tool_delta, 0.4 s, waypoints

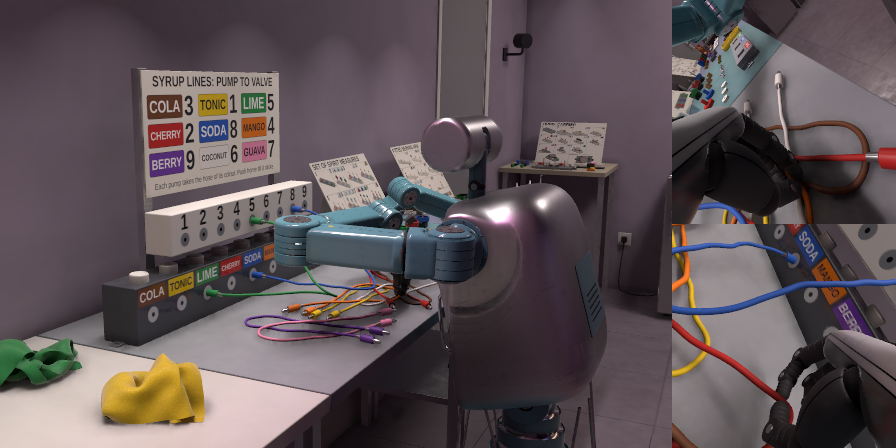R 71 478 2018, -5 100 9, -98 -3 -18, 0, tips 19 37 106, 22 53 108, 6 44 64. L 155 496 1828, -7 100 5, -45 2 -90, 0, tips 15 -42 123, 24 -56 125, 6 -54 124. Base. Camera 520, 0 18 98, 100 0 0

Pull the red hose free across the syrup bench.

R433486443495499500500t500509495i499491495m500500499 L500500501500500500501t500503501i500500500m500500500
